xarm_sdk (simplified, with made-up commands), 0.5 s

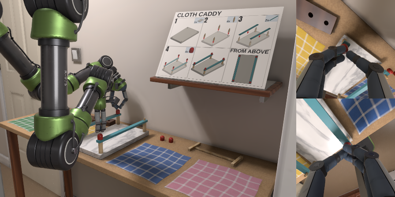R 349 -64 128, 0 0 -100, -54 -84 0, 0, tips 0 -5 144, 12 3 146, -12 3 146. L 651 105 127, 0 1 -100, 51 -86 0, 1, tips 0 10 145, 12 -8 146, -12 -8 146. Base. Camera -332 -792 501, 79 56 -24, 58 -81 1
right.set_servo_cartesian([348.9, -64.0, 127.9, 180.0, -0.1, -32.8])
right.set_gripper_position(0)
right.move_thumb(0.0, -5.0, 143.6)
right.move_index(11.5, 2.7, 145.9)
right.move_middle(-11.5, 3.0, 145.7)
left.set_servo_cartesian([651.2, 105.1, 126.7, -179.8, -0.3, 30.9])
left.set_gripper_position(5)
left.move_thumb(0.0, 9.7, 144.8)
left.move_index(11.5, -8.1, 146.2)
left.move_middle(-11.5, -8.3, 146.2)
base.move(0.0, 0.0, 0.0)

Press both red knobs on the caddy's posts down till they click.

right.set_servo_cartesian([349.0, -63.9, 127.9, 180.0, -0.1, -32.8])
right.set_gripper_position(28)
right.move_thumb(0.0, -11.7, 145.6)
right.move_index(11.5, 10.8, 146.9)
right.move_middle(-11.5, 10.5, 146.8)
left.set_servo_cartesian([651.1, 105.1, 126.7, -179.8, -0.3, 30.9])
left.set_gripper_position(23)
left.move_thumb(0.0, 11.2, 145.0)
left.move_index(11.5, -9.3, 146.2)
left.move_middle(-11.5, -9.5, 146.2)
